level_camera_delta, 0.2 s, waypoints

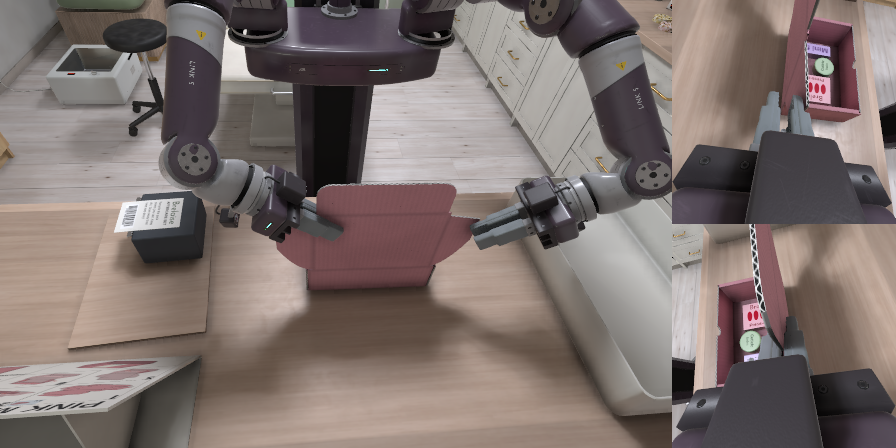R 14 440 373, 82 57 4, 5 0 -100, 7. L 254 455 380, -82 58 -4, -4 1 100, 13. Base. Camera 1446, 3 76 65, 100 -5 0

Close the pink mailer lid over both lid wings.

R500505500500501500493 L474500509500501501530 B501501500
